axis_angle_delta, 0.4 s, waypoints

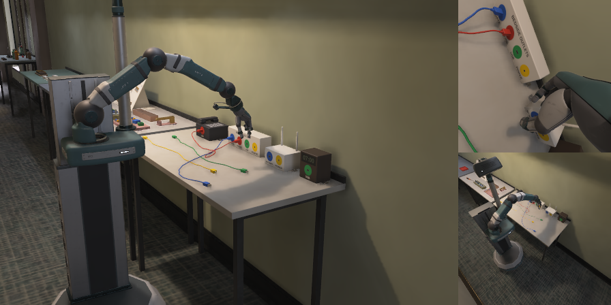R 91 691 137, 31 -3 -95, -38 91 -16, 23, tips 15 20 124, 15 73 125, 6 43 74. Base. Camera 1910 -323 683, -85 44 -29, 46 89 0

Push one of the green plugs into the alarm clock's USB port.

gripper: 2.3; thumb: 0.0 0.0 0.0; index: 0.0 0.0 0.0; middle: 0.0 0.0 -0.1
base: -2.9 0.3 -10.5
